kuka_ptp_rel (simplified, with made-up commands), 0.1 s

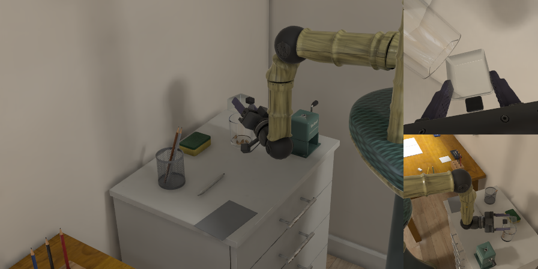R joints -42 90 2 91 26 -102 30, 579 344 148, 95 26 18, -31 80 51, 61. Torso joints 828. Camera -1083 705 986, 87 -12 -48, -16 -99 -5

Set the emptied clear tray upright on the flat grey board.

PTP_REL {A1 0.07, A2 -2.18, A3 1.82, A4 3.01, A5 0.45, A6 1.87, A7 0.37}
GRIP(58.9)
